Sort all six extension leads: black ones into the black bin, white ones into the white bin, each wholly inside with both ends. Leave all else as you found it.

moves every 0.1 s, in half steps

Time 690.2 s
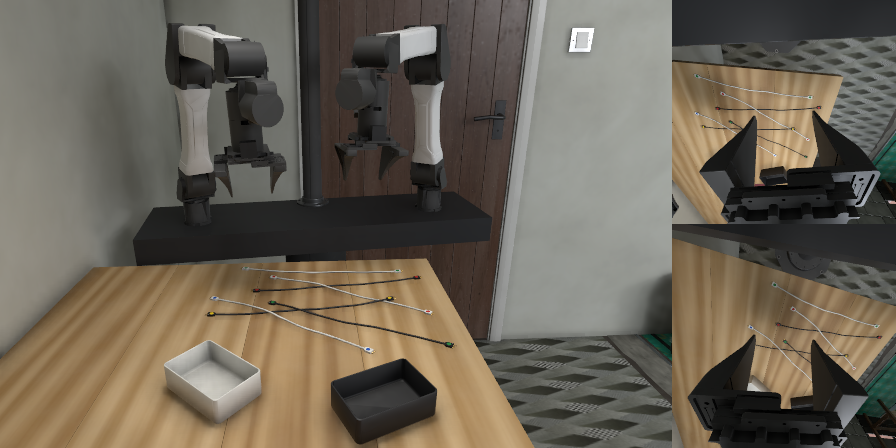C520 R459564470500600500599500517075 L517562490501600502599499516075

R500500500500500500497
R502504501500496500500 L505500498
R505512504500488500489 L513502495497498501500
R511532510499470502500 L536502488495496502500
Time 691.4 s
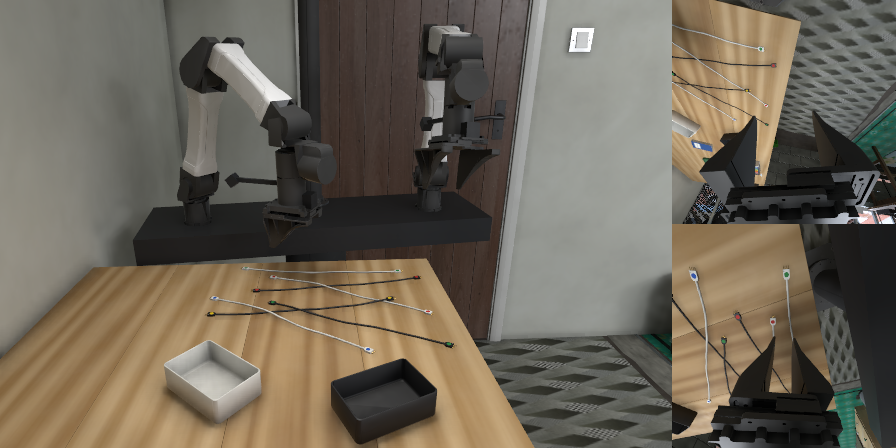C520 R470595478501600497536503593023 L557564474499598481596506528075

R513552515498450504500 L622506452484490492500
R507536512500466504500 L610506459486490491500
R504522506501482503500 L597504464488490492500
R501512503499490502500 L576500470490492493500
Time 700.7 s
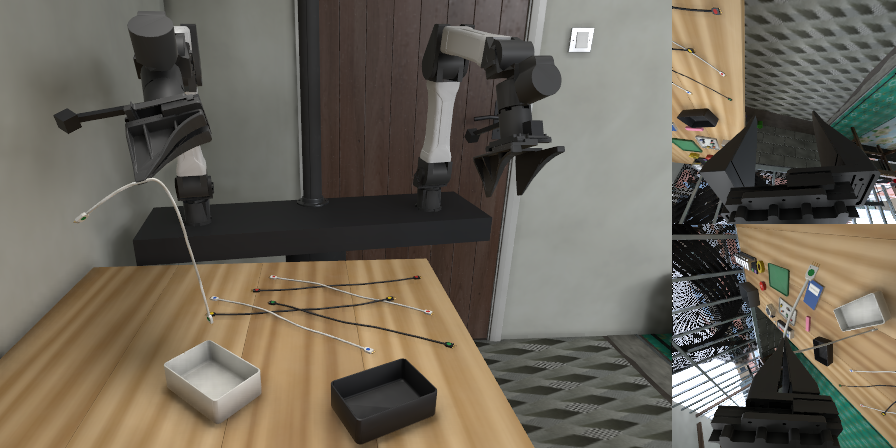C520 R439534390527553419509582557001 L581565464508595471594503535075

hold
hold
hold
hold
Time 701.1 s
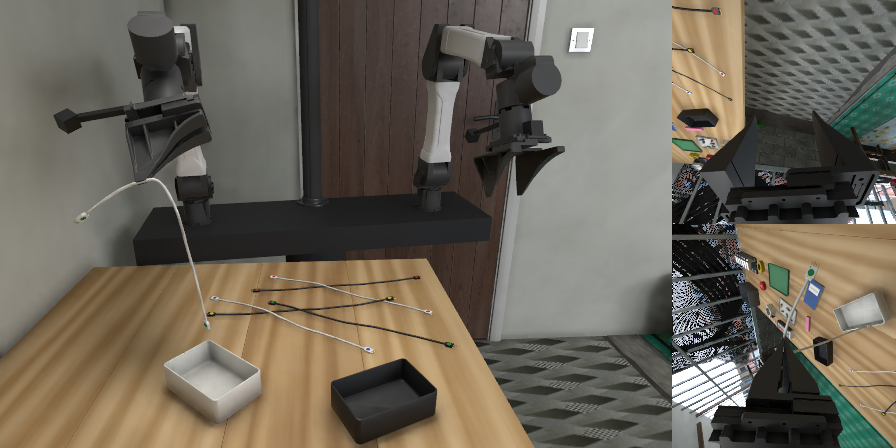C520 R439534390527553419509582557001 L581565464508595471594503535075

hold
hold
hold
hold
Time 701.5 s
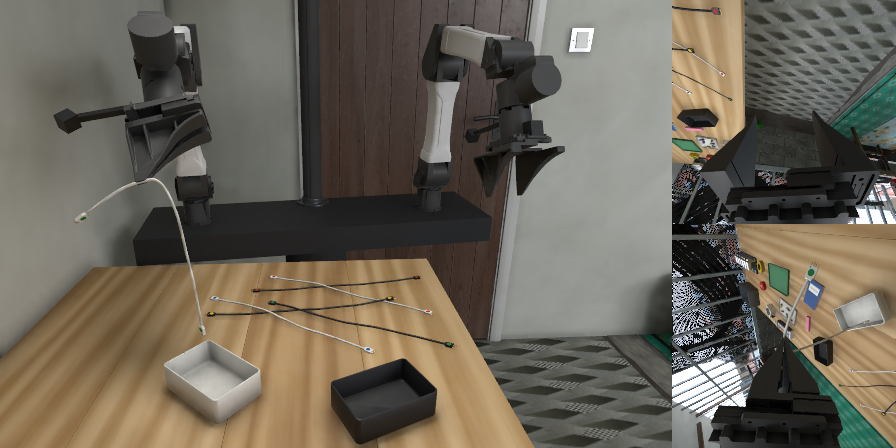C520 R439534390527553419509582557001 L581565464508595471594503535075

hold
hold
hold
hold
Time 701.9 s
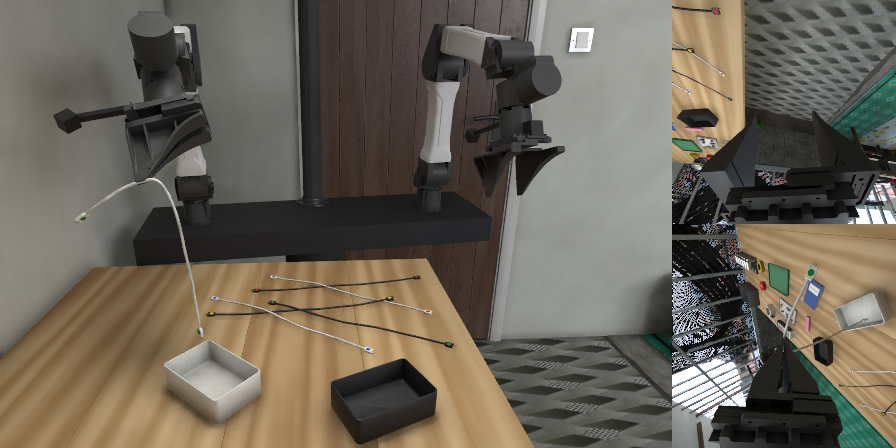C520 R439534390527553419509582557001 L581565464508595471594503535075

hold
hold
hold
hold
R496510498504496502500
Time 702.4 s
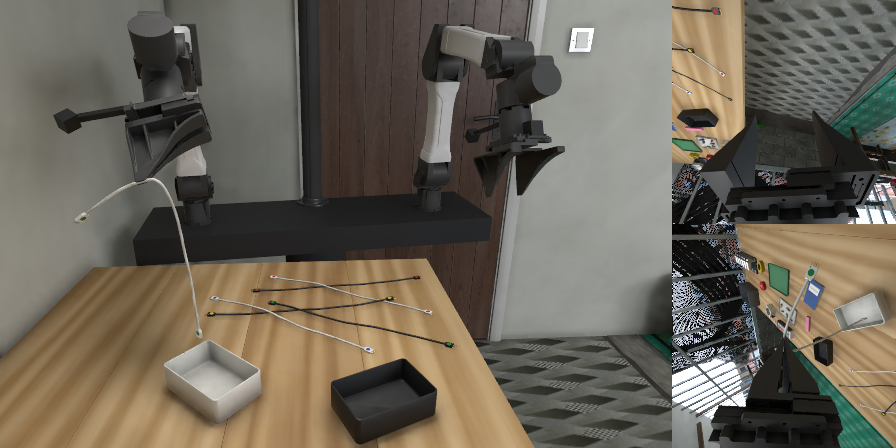C520 R439534390527553419509582557001 L581565464508595470594503535075

R495520506509490504500
R493536528519484507500
R497548547527480508500
R504554557530482501500
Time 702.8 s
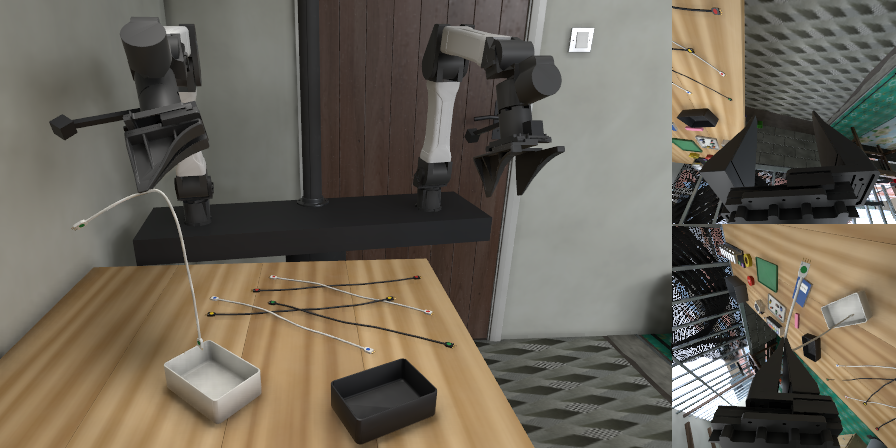C520 R438538392530559425504578563001 L581565464508595470594503535075

R513552557530488492500
R525548541526498482500
R535548523523508471500
R543546507520518463500
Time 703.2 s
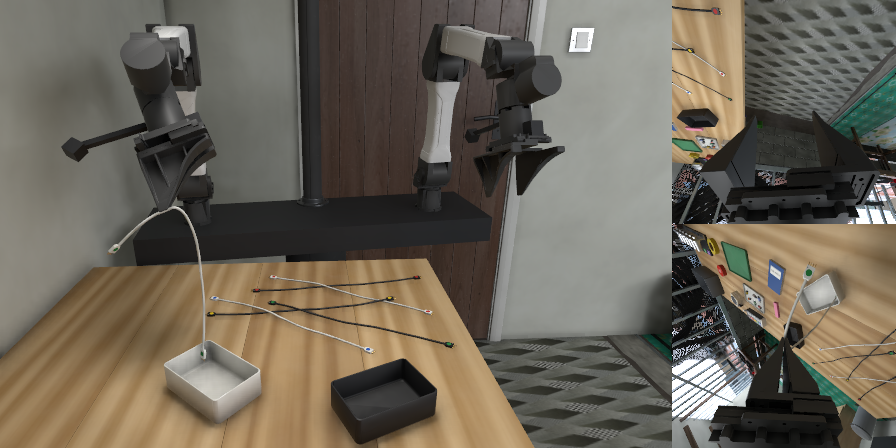C520 R442549400539569439506564576001 L581565464508595470594503535075

R555550497517524459500
R559550488518530462500
R557550487519532465500
R552546485516534470500
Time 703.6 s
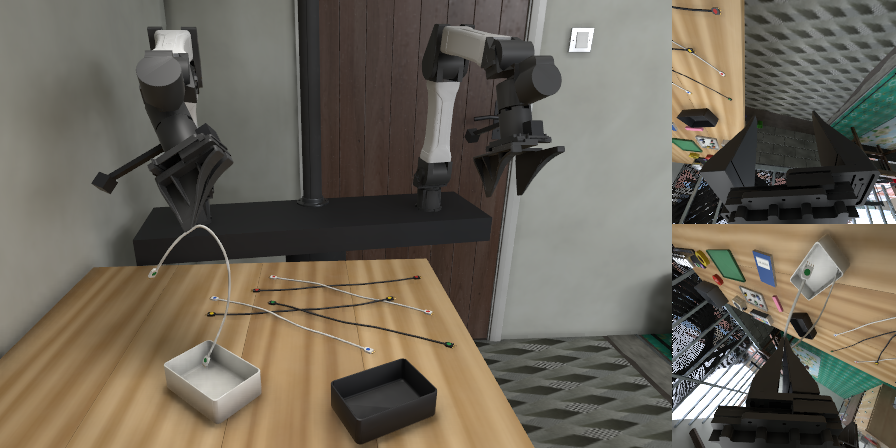C520 R450555399544565438530554579001 L581565464508595470594503535075

R546542482515534472500
R542536482514530476500
R535530481511524476500
R530524479508518479500
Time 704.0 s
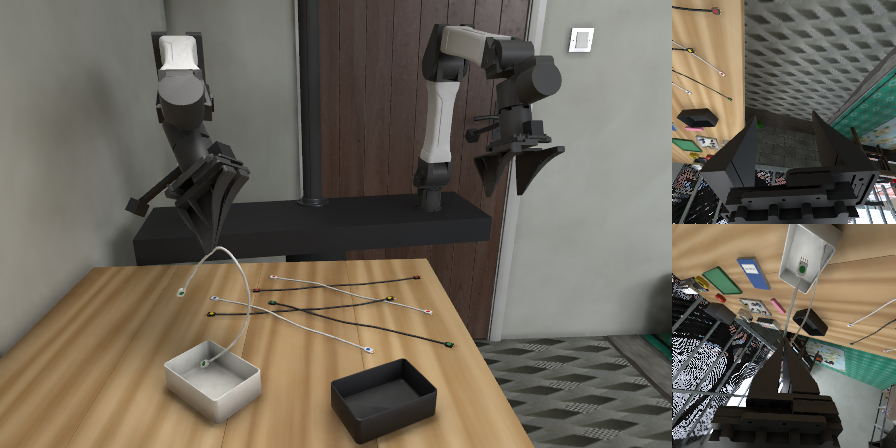C520 R457562397543564436552540575001 L581565464508595470594503535075

R523518475505512480500
R518516471502508481500
R518518471498502481500
R514522467493498481500
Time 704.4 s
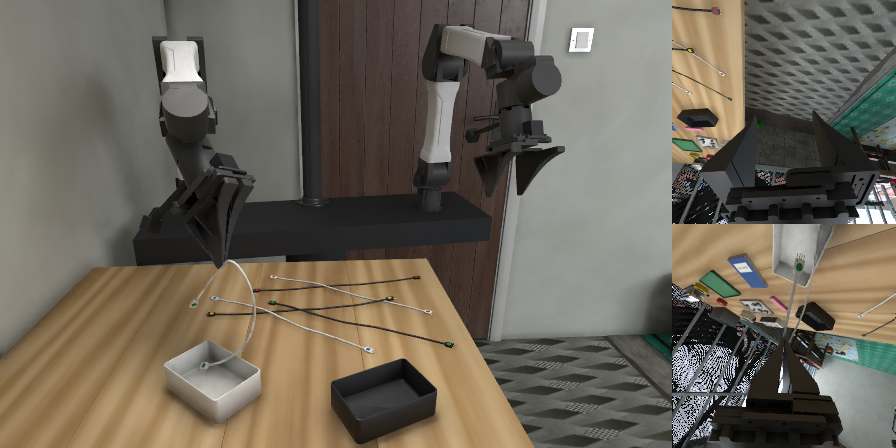C520 R461565393545561435562531572001 L581565464508595470594503535075

R506524463491496482500
R499528464491496482500
R497532468494498484500
R497534470498500486500
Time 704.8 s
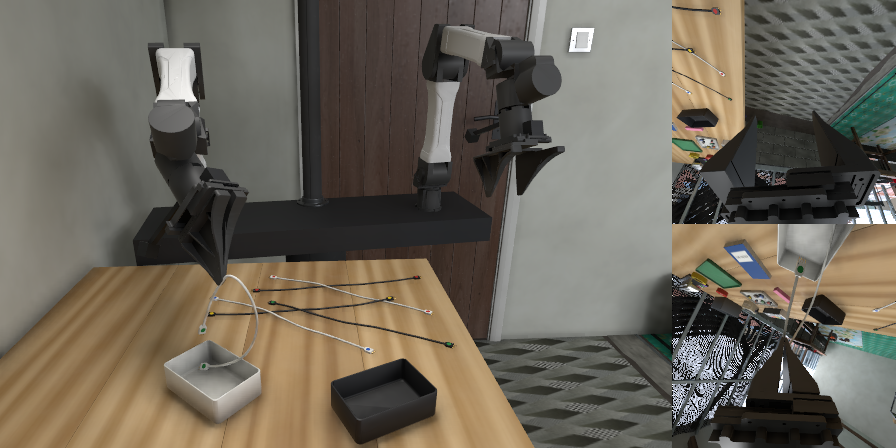C520 R462569386553551432563529572001 L581565464508595470594503535075

R499534469502504487500
R501532470504508486500
R503528466508514484500
R506526463508520479500
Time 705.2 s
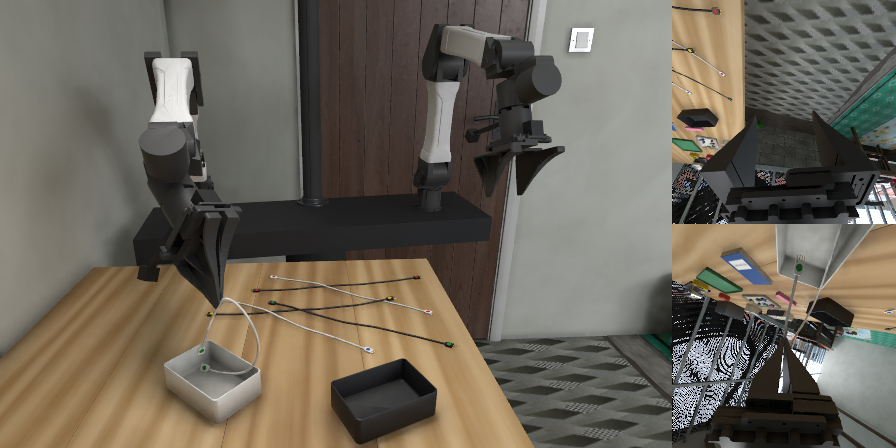C520 R462575381554548431569522569001 L581565464508595470594503535075

R511524459507528475500
R511524459507536470500
R511524459506540468500
R514520467507540466500
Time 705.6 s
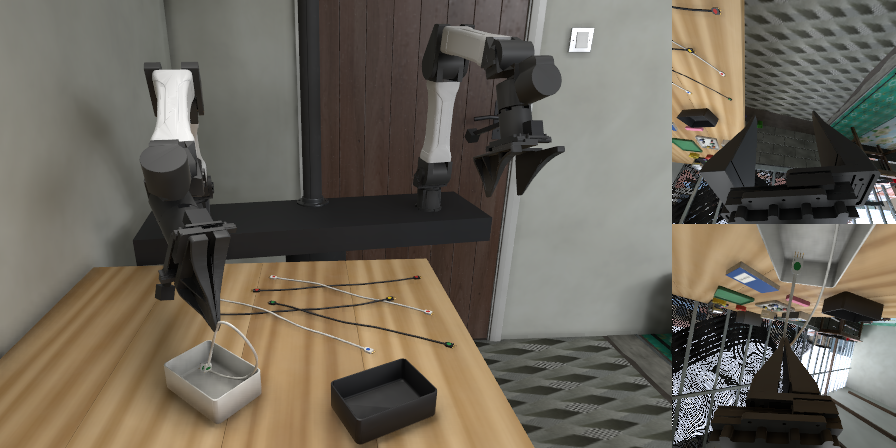C520 R464579375548543424583506556001 L581565464508595470594503535075

R517514473507540466500
R516508481508538464500
R513504486511538463500
R506502492514534460500
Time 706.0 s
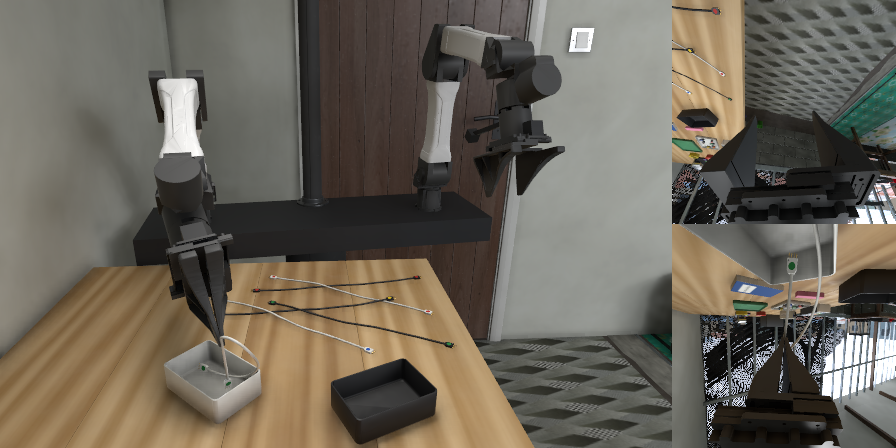C520 R466581371539539416592488537001 L581565464508595470594503535075

R503506499519530456500
R505508504521526450500
R500516509527524448500
R490520513528524449500
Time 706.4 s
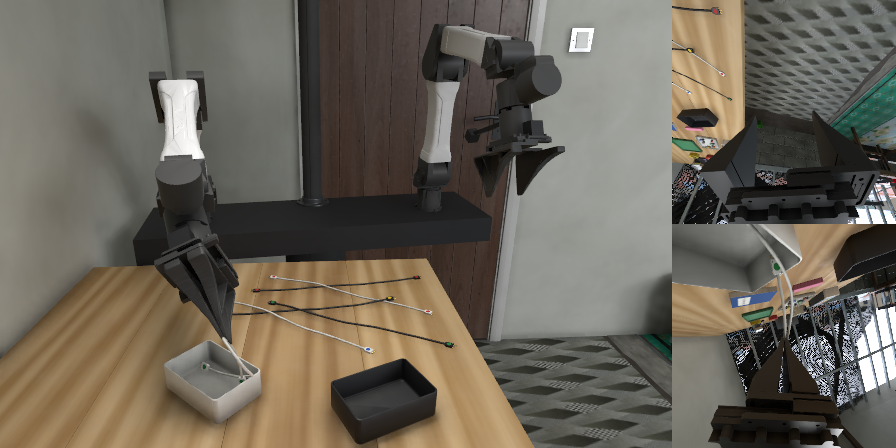C520 R467580371534539414588456516001 L581565464508595470594503535075

R482520516530524450500
R475522521530526455500
R473516525531526457500
R474510527530528459500
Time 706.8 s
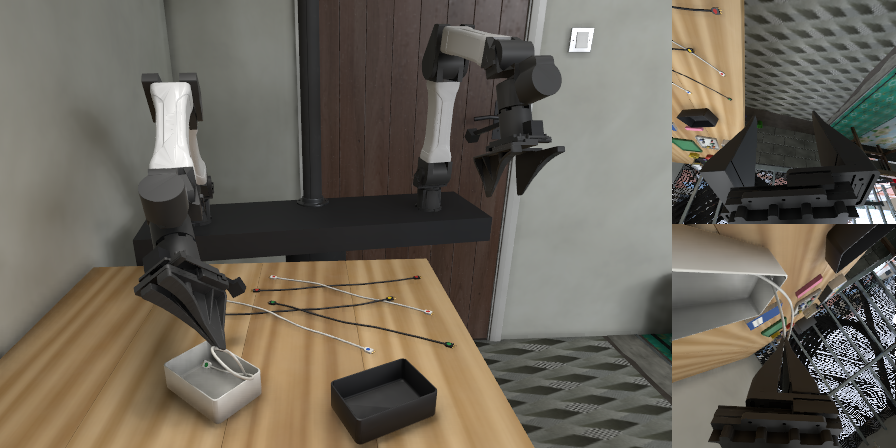C520 R464584374533544416576435496001 L581565464508595470594503535075

R476506528530530464500
R477512531533530467500
R476518533539530470500
R477524534541532473500
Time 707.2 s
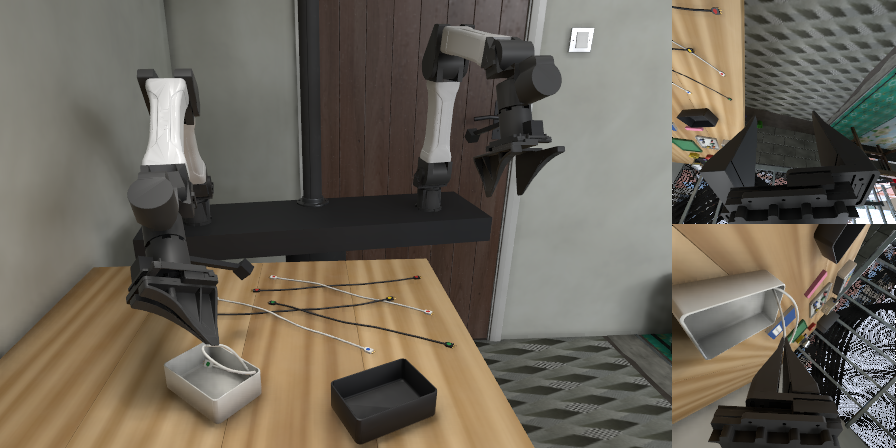C520 R460587379529553420557424470001 L581565464508595470594503535075

R481526535545534475500
R486526535546536477500
R489522532545536479500
R488516525543540483500
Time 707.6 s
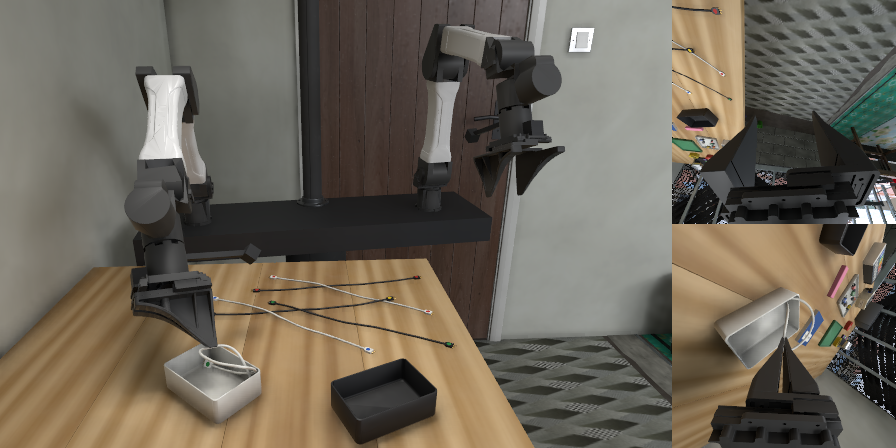C520 R457593386523571434535431437001 L581565464508595470594503535075

R490512522540542486500
R490518517536544490500
R492526516532544493500
R492534516529546496500
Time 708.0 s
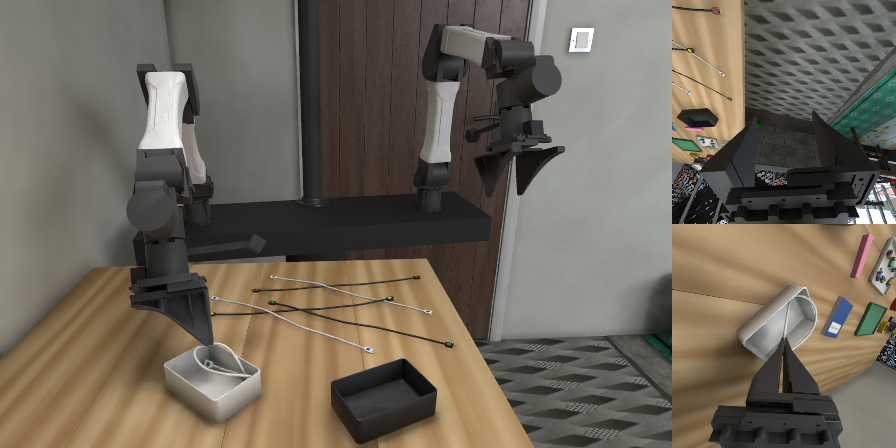C520 R455595389514582444514443419001 L581565464508595470594503535075

R491534514525544499500
R491528509519540502500
R492520503513532502500
R496512500506520501500
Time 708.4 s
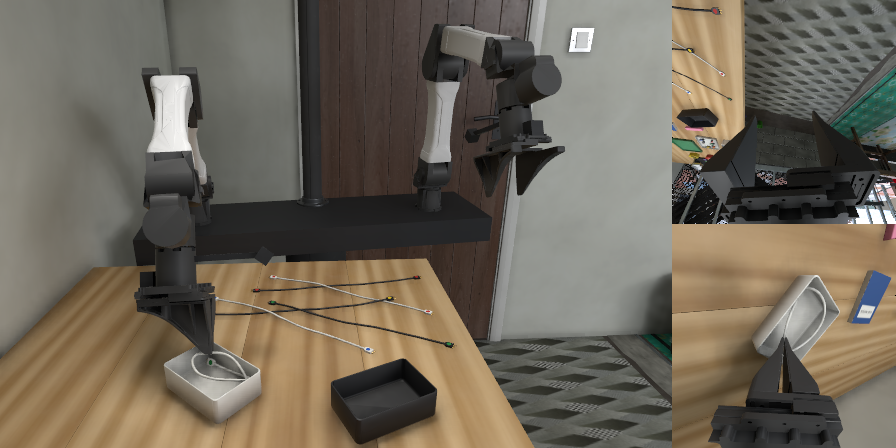C520 R453600391501589455490455411001 L581565464508595470594503535075

hold
R502504501502504501500
hold
hold
